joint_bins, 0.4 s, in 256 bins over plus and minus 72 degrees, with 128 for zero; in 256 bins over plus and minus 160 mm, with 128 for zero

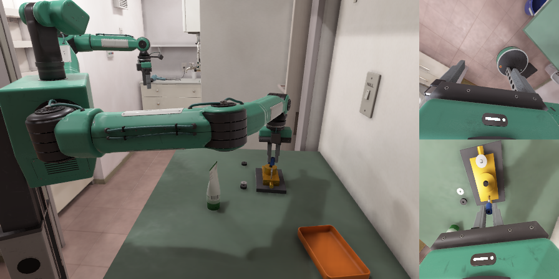R joints 94 28 -97 67 -85 87 -21, 738 -208 1131, 0 -1 -100, 86 -51 1, 15. L joints 12 120 -5 109 120 -88 14, 418 526 1319, 0 0 -100, 0 -100 0, 110. Torso joints 776. Base. Camera 189 -931 1546, 35 86 -36, 92 -38 -1

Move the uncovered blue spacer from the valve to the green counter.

129 127 129 134 128 129 135 23 128 128 128 128 128 128 128 255 128 128 128 128
